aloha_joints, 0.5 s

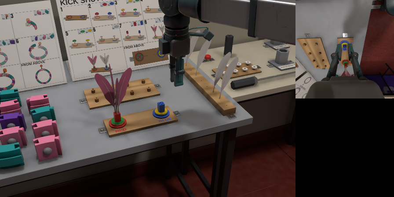R joints -23 86 119 115 -1 -86 -67, 689 261 123, 0 -2 -100, -100 0 0, 17. Torso joints 691. Base. Camera -84 603 585, 81 -26 -53, -33 -94 -3
[-0.393, 1.497, 0.119, 0.115, -0.018, -1.505, -1.174, 0.18, 0.691, 0.000, 0.000, 0.000]

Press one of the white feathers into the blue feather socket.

[-0.187, 1.450, 0.098, 0.094, -0.007, -1.451, -1.381, 0.18, 0.691, 0.000, 0.000, 0.000]
